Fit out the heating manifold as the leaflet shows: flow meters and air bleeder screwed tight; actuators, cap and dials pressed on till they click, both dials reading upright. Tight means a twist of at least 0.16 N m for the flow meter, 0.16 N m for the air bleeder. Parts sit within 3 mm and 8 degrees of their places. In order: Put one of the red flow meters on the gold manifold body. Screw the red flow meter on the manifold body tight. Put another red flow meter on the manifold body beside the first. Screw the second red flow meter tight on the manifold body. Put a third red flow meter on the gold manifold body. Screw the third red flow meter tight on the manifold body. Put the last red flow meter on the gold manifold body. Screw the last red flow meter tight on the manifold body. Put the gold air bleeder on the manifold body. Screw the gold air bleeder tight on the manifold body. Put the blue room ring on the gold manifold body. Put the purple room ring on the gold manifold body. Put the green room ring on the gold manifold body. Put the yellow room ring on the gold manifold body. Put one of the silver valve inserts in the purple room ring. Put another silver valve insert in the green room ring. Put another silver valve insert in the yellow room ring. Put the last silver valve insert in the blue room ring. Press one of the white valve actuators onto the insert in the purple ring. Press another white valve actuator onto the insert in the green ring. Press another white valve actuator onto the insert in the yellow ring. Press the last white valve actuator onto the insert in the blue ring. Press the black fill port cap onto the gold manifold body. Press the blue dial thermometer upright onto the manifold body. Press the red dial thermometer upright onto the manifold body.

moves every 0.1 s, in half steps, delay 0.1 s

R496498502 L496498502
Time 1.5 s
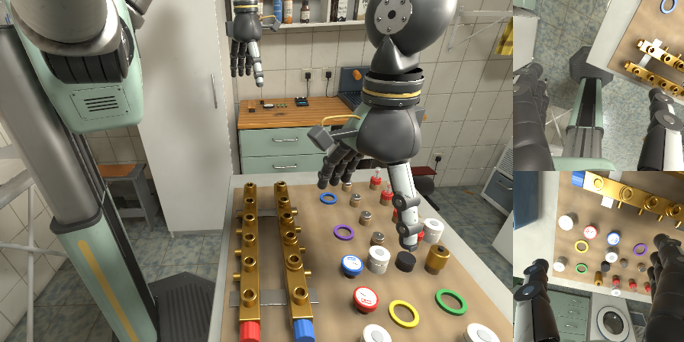C531 R535562323499600500464500593126t500425645i523574647m500574647r477574647e469466297 L492538436500600500535500406126t500576645i523426647m500426647r477426647e445448496

Ri500503499r500503499
Ri500511495r500511495
Ri500517491r500517491
Ri500521487r500521487
Ri500516489r500516489
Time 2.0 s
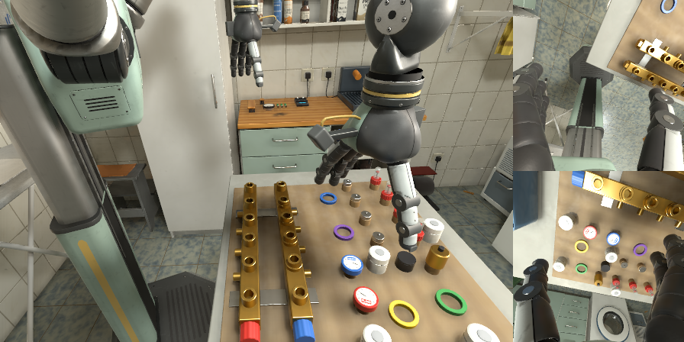C531 R535562323499600500464500593126t500425645i523586641m500574647r477586641e469466297 L492538436500600500535500406126t500576645i523426647m500426647r477426647e445448495

Ri500511492r500511492
Ri500507495r500507495
Ri500505496r500505496
hold
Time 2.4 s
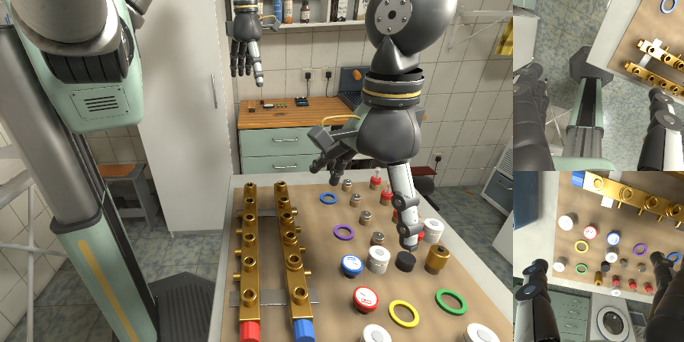C531 R535562323499600500464500593126t500424645i523602630m500574647r477602630e469466297 L492538436500600500535500406126t500576645i523426647m500426647r477426647e445448495

B499502505
Ri500502498r500502498 B496508517
B491515532
B487522547
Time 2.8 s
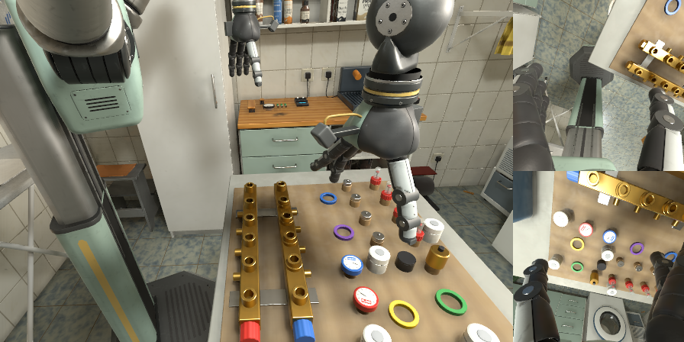C531 R537562329499600500461499592126t500424645i523600631m500574647r477600631e470466300 L490538440499600501538501408126t500576645i523426647m500426647r477426647e442448498

B484527558
B481531567
B481532569
B481532568
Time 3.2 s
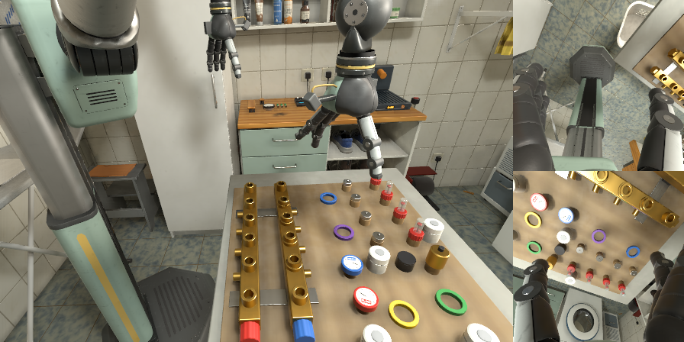C531 R536561366499600499445500583126t500424645i523601631m500574647r477601631e477466321 L470538467500600500554500416126t500576645i523426647m500426647r477426647e416448513

B482529562
B485524553
B489519543
B493512527
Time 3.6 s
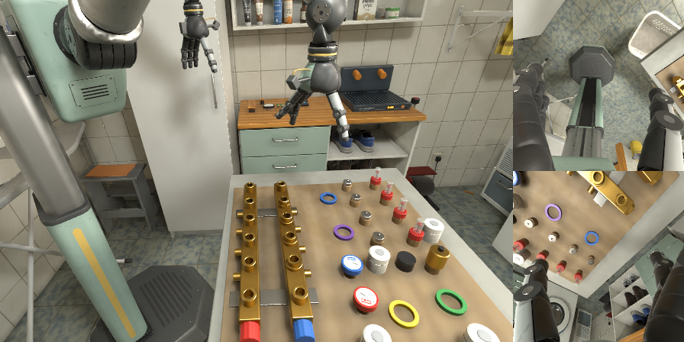C531 R531561399499600499431500572126t500424645i523601631m500574647r477601631e480466347 L448538487500600500568500427126t500576645i523426647m500426647r477426647e386448523

hold
hold
hold
hold
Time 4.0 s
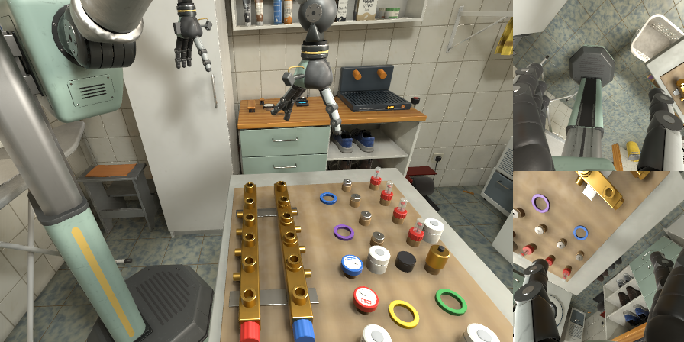C531 R530562405499600499429500570126t500424645i523601631m500574647r477601631e481466354 L444538491500600500571500429126t500576645i523426647m500426647r477426647e378448525

hold
hold
hold
hold
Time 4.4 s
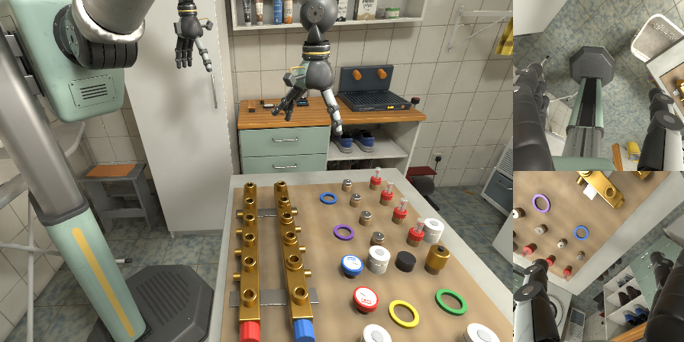C531 R530561405499600500429500570126t500424645i523601631m500574647r477601631e480466354 L444538491500600500571500429126t500576645i523426647m500426647r477426647e377448525

hold
hold
hold
R494506500e502510504 L494508502e502510500
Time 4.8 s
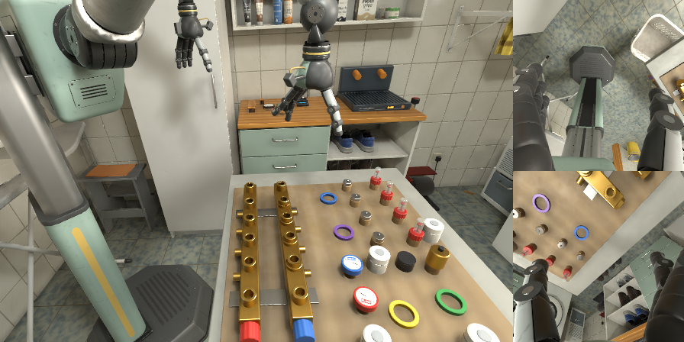C531 R530562405499600500429500570126t500424645i523601631m500574647r477601631e480466354 L444538490500600500571500429126t500576645i523426647m500426647r477426647e378448525

R494520502e502526504 L494522502e502526500
R496538500e504540504 L496538500e504540498
R498548500e506546504 L498548500e506546500
R498550500e506546502 L498552500e508548502
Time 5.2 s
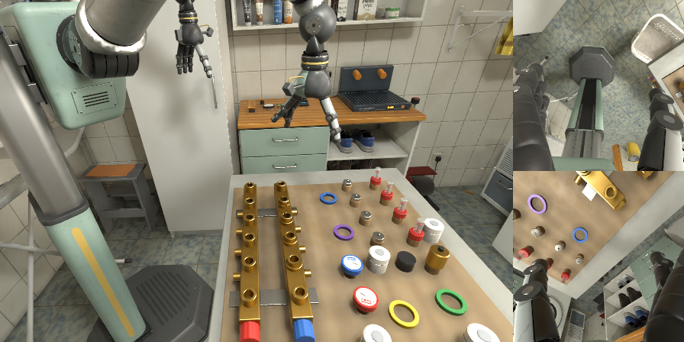C531 R530568405499600499429500570126t500424645i523601631m500574647r477601631e481471354 L444545491500600500571500429126t500576645i523426647m500426647r477426647e378453525

R498542500e504542502 L498544498e506544500
R496534500e502538502 L496536498e502540498
R494532500e500538504 L494534500e500540498
R494536500e502540504 L494538500e502542498
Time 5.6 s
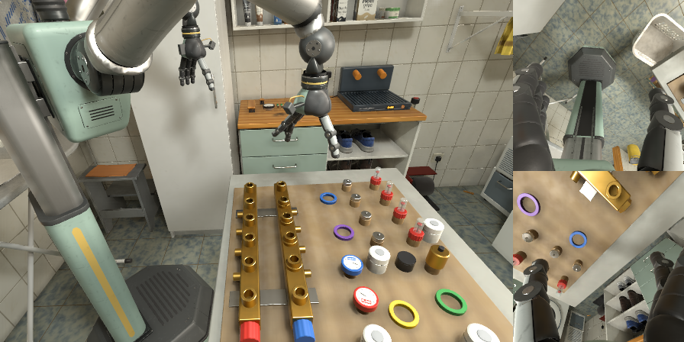C531 R530578405499600500429500570126t500424645i523601630m500574647r477601630e481481354 L444555490500600500571500429126t500576645i523426647m500426647r477426647e378462526

R496538500e502542504 L496540500e504542498
R498532500e500538504 L498532500e500538494
R498514498e500524504 L498514500e498524494
hold
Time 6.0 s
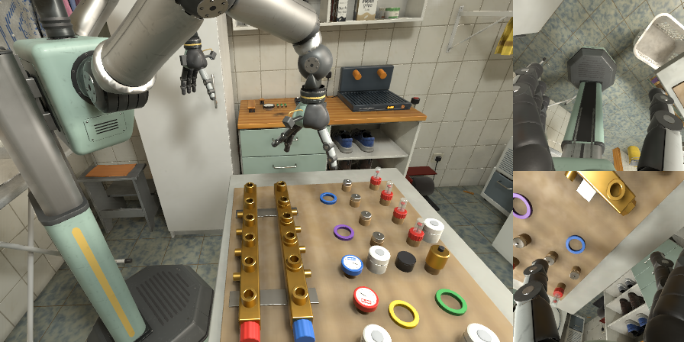C531 R530586405499600500429500570126t500424645i523601630m500574647r477601630e481489354 L444562490500600500571500429126t500576645i523426647m500426647r477426647e378471525

R496496500
hold
hold
hold
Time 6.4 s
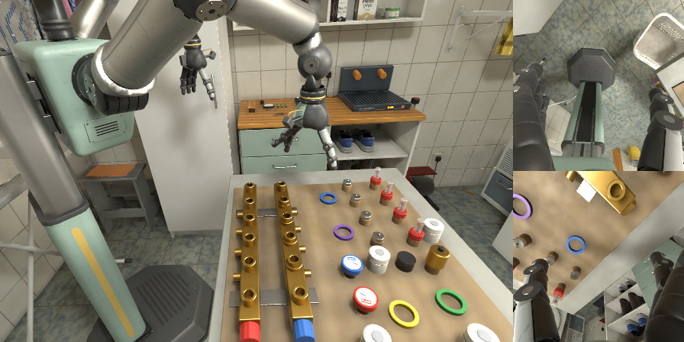C531 R530585405499600500429500570126t500424645i523601630m500574647r477601630e480490354 L444562490500600500571500429126t500576645i523426647m500426647r477426647e377472525

L498500500 E488495
E462483
E432470
E414462
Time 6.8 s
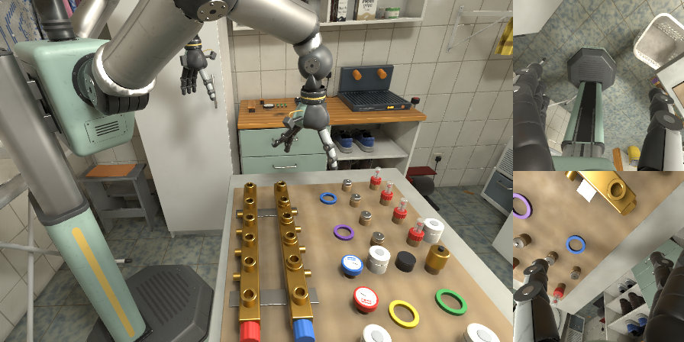C531 R530585405499600500429500570126t500424645i523601630m500574647r477601630e480490354 L444562490500600500571500429126t500576645i523426647m500426647r477426647e378472525

E419465
E445476
hold
hold
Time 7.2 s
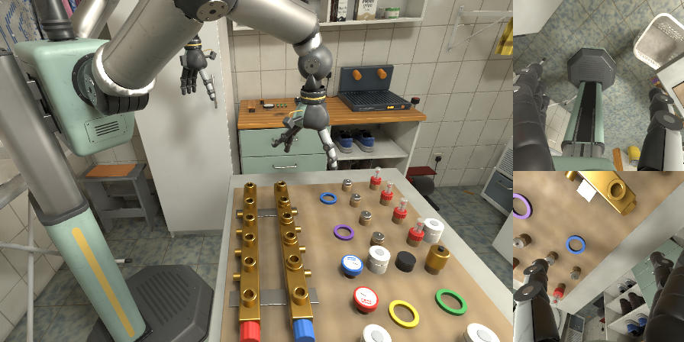C531 R530585405499600500429500570126t500424645i523601630m500574647r477601630e480490354 L444562490500600500571500429126t500576645i523426647m500426647r477426647e378472525

hold
hold
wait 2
R522498501500484500500t500501500i500501499m500499500r500501499
R550498505500466500500t500505500m500495500
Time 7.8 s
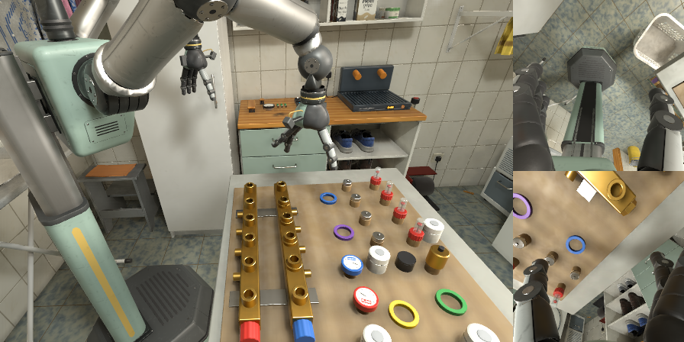C531 R530585405499600500429500570126t500424645i523602630m500574647r477602630e480490354 L444562490500600500571500429126t500576645i523426647m500426647r477426647e378472525

R576498509499444498500t500508500m500492500
R592498512501426497500t500510500m500490500
R601498513501416497500t500510500m500490500
R603500512501414497500t500509500m500490500
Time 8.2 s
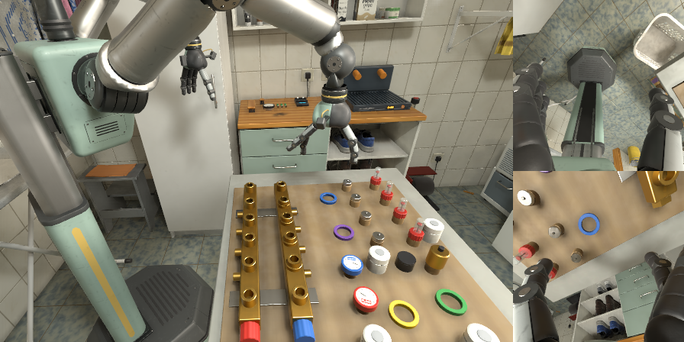C531 R546586407499600499407500537115t500432645i523601631m500565647r477601631e486487367 L444562490500600500571500429126t500576645i523426647m500426647r477426647e378472525

R603502512501410497500t500507499m500490499
R602504510501408497500t500506499m500489499
R594508510501412497500t500506500m500489500
R585514509501416497500t500507500m500489500
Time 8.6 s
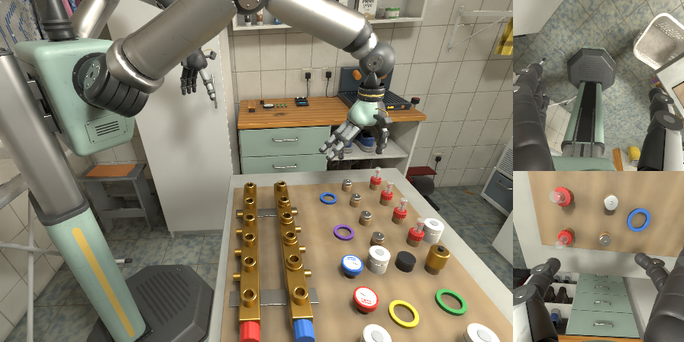C531 R569587409499600500404499472093t500442645i523601631m500552646r477601631e494490390 L444562490500600500571500429126t500576645i523426647m500426647r477426647e378472525

R561520504501438497500t500508500m500489500
R535522500501460497500t500509500m500489500
R514512498500480496500t500509499m500488500
Rt500509499m500488500
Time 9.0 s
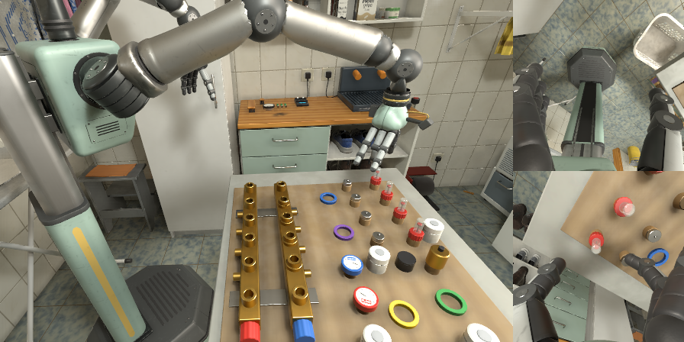C531 R583592411499600500428499430072t500449645i523601631m500539646r477601631e500503402 L444562491500600500571500429126t500576645i523426647m500426647r477426647e377472525

Rt500509500m500488500
Rt500509500m500490500
Rt500510500m500495500
Rt500511500m500496500
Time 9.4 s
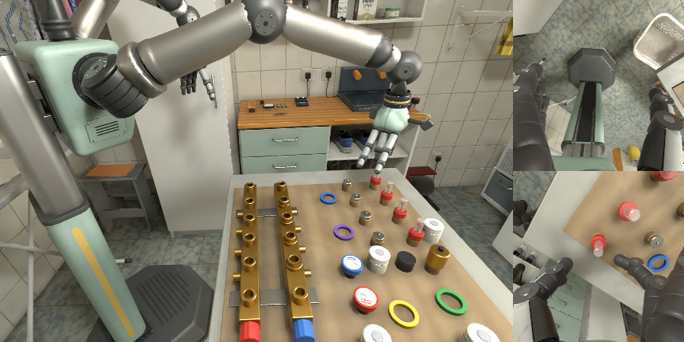C531 R584592411500600500430500428049t500459645i523601631m500526647r477601631e500503402 L444562490500600500571500429126t500576645i523426647m500426647r477426647e377472525

Rt500512500m500498500
R493496499t500512500
Rt500507499i500501499m500488497r500501499
R496496500t500501500i500502498m500500501r500502498
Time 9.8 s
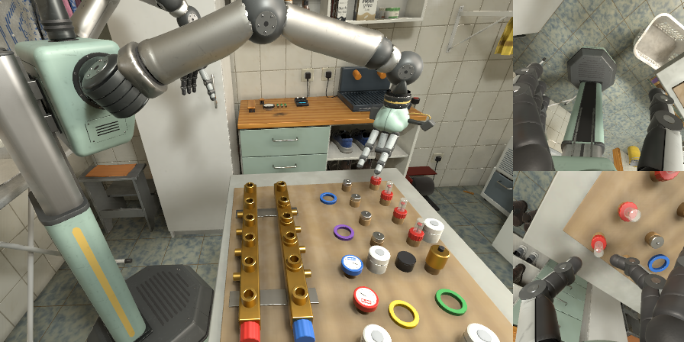C531 R584592411500600500430500428033t500471645i523601631m500522646r477601631e500502401 L444562490500600500571500429126t500576645i523426647m500426647r477426647e377472525

Rt500501500m500502500
Rt500502500i500503497m500505501r500503497
R494500502
R492506506
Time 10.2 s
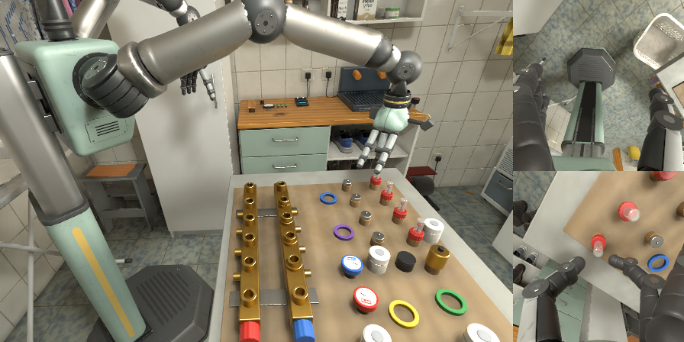C531 R584592411500600500430500429029t500474645i523600631m500521646r477600631e500503402 L444562490500600500571500429126t500576645i523426647m500426647r477426647e377472525

R492514506
R493520503m500501500
R494522502
R496526500
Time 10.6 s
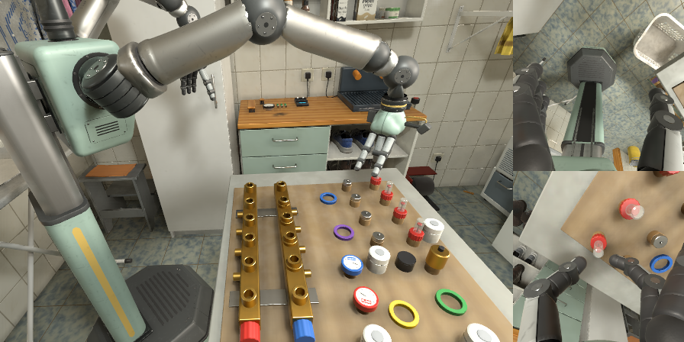C531 R583595412500600500430500428028t500476645i523600631m500521646r477600631e501503402 L444562490500600500571500429126t500576645i523426647m500426647r477426647e377472525

R496526500
R496520500
R496510500
R496502500
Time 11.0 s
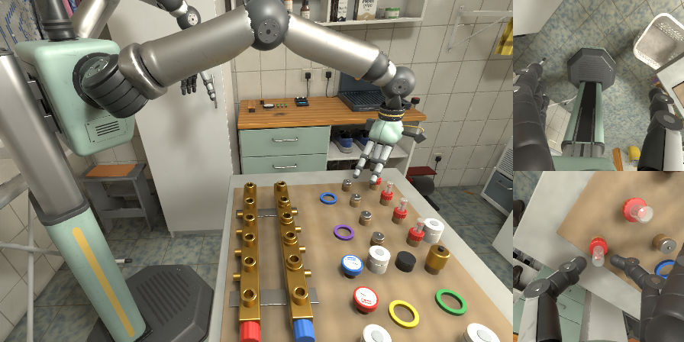C531 R583601412500600500430500428029t500476645i523600631m500522646r477600631e502506401 L444562490500600500571500429126t500576645i523426647m500426647r477426647e377472525

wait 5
R496496500
hold
hold
hold
Rt500503500i500502498m500497500r500502498
Rt500506500m500493500
Rt500509500m500495500
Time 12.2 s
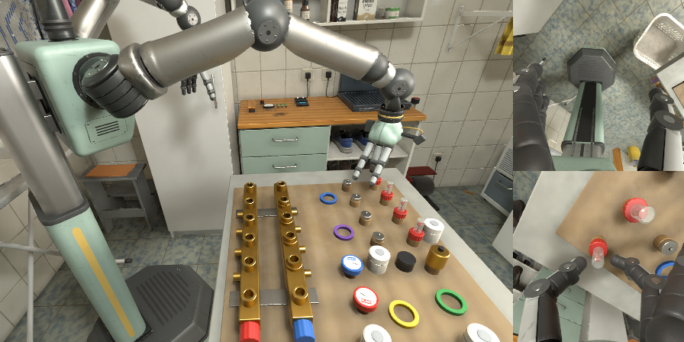C531 R583602412500600500430500428028t500476645i523600631m500522646r477600631e502506401 L444562490500600500571500429126t500576645i523426647m500426647r477426647e377472525

Rt500504500i500503497m500495500r500503497
Rt500504500m500495500
Rt500501500m500498500
Rt500506498i500502498m500491497r500502498
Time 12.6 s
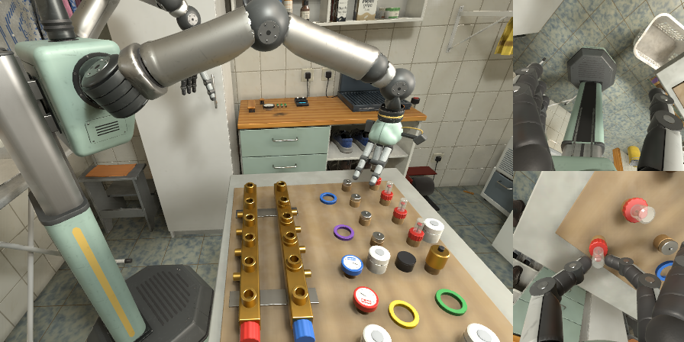C531 R583602412500600500430500428014t500483645i523599632m500515647r477599632e502506401 L444562490500600500571500429126t500576645i523426647m500426647r477426647e377472525

Rt500511496i500499501m500484493r500499501
Rt500514494i500496503m500479490r500496503
Ri500494504r500494504
R496494500t500514494i500494505r500494505
R496488500i500493504r500493504
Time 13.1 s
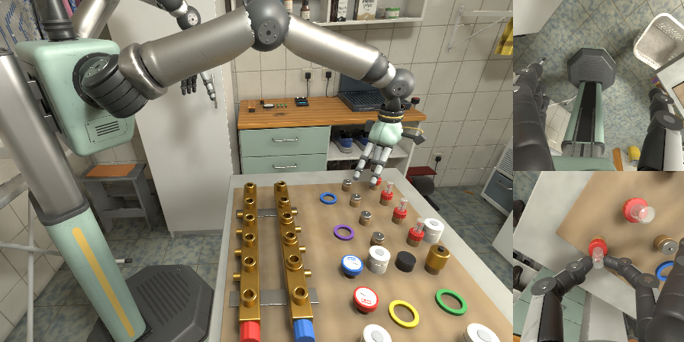C531 R583602412500600500430500428010t500485644i523595636m500513646r477595636e502506401 L444562490500600500571500429126t500576645i523426647m500426647r477426647e377472525

R496478502i500493504r500493504
R496468502t500513495i500493504r500493504
R481462495500488500500i500493504r500493504
R450460485500466500500i500493504r500493504
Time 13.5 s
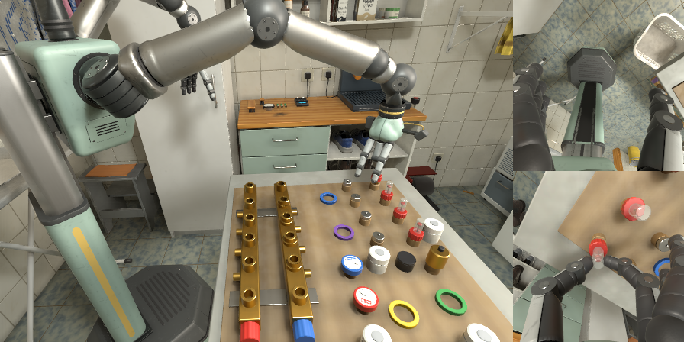C531 R583598412500600500430500428010t500485644i523586641m500513646r477586641e501504401 L444562490500600500571500429126t500576645i523426647m500426647r477426647e377472525

R423462474500452500500
R410464467500448500500e456422449
R404470465500448500500e456436438
R402476466498450501500e456450428
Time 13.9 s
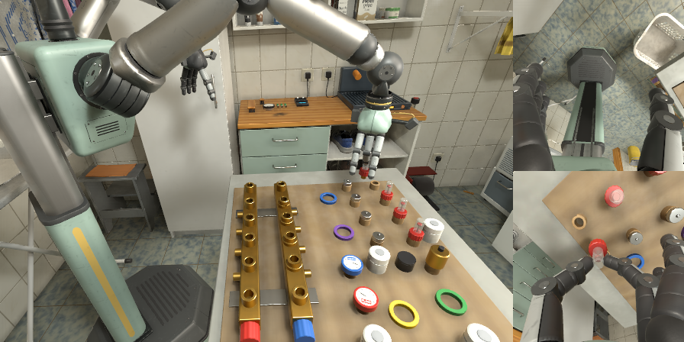C531 R569591407501600501456501410010t500485644i523580644m500513646r477580644e493487392 L444562490500600500571500429126t500576645i523426647m500426647r477426647e377472525

R403478468499452503500e457464421
R403478468499452503500e456476414
R401478467498454501500e452482419
R401480467498454501500e449488422
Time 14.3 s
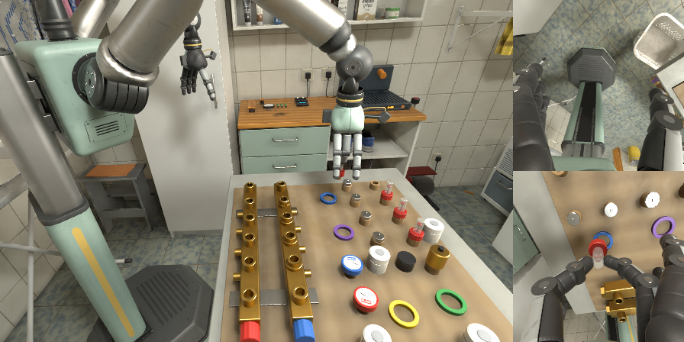C531 R548586400500600501492501400010t500485644i523580645m500513646r477580645e481478373 L444562490500600500571500429126t500576645i523426647m500426647r477426647e378472525

R401480467499454503500e448494425
R401482467499454503500e444494431
R402484466498456501500e438498433
R402484466498456501500e437502436
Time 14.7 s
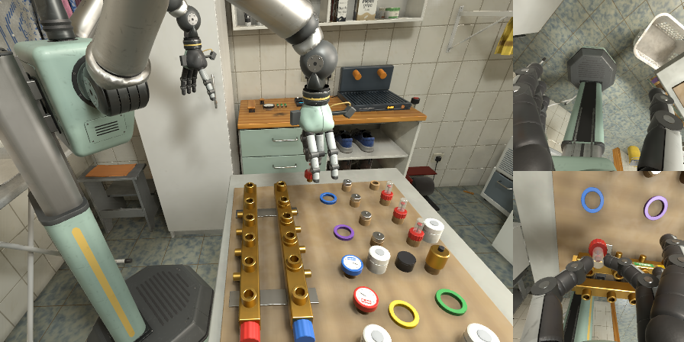C531 R527582393500600501527501404010t500485644i523580645m500513646r477580645e468475355 L444562490500600500571500429126t500576645i523426647m500426647r477426647e378472525

R402484466498454501500e436510434
R402486466499452503500e435518435
R405492467499452503500e437530436
R412496468498454501500e440532441
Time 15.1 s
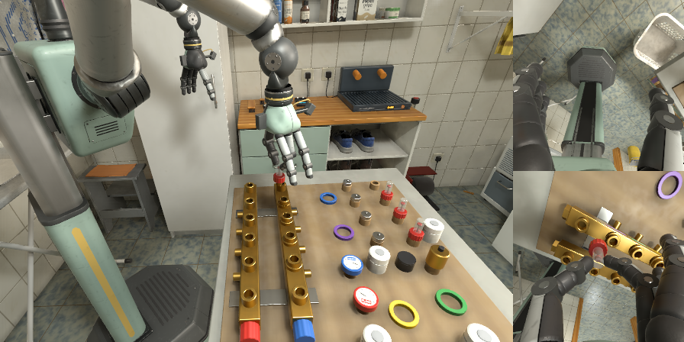C531 R506579386500600500558500419010t500485644i523580645m500513646r477580645e452477340 L444562490500600500571500429126t500576645i523426647m500426647r477426647e378472525

R428500475498462501500e451526458
R446508482499474503500e470528467
R467510490499488503500e490526476
R488504497501496502500
